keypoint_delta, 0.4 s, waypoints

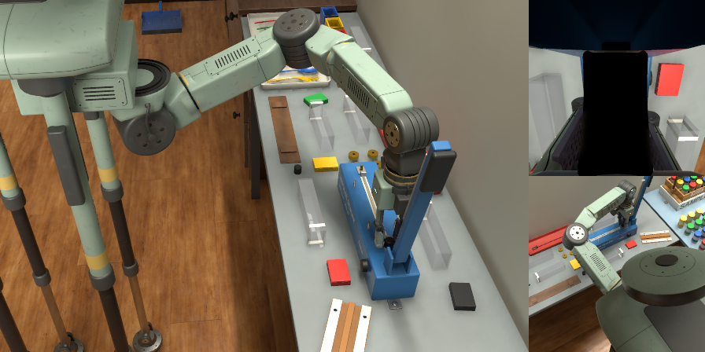R 243 825 775, 0 100 -4, -99 0 -10, 27. Base. Camera 921, 0 66 76, 100 -1 0

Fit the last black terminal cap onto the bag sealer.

R499492500506499501497499500 B500500500
